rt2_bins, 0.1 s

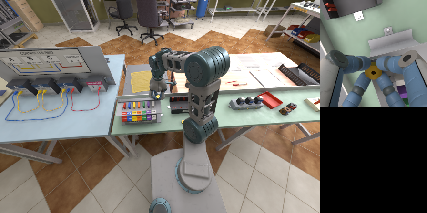R 521 115 161, 0 0 -100, -46 89 0, 19, tips 0 -19 156, 19 0 157, 0 19 157, -19 0 157. Base. Camera 13 155 739, 59 -6 -81, -10 -99 0

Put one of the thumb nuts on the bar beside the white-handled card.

0 128 128 128 128 127 85 249 128 128 128 128 128 128 128 128 128 128 128 128 128 128 128
